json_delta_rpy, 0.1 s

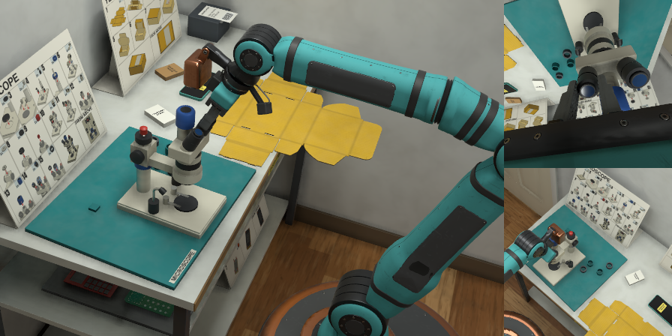R 482 -76 267, 41 -9 -91, 21 98 0, 29. Camera 249 1182 1158, 8 -78 -62, -98 -18 10

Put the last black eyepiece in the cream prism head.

{"arm": {"rotation": {"roll": -0.1, "pitch": -0.1, "yaw": 0.0}, "grip": 0.40}}
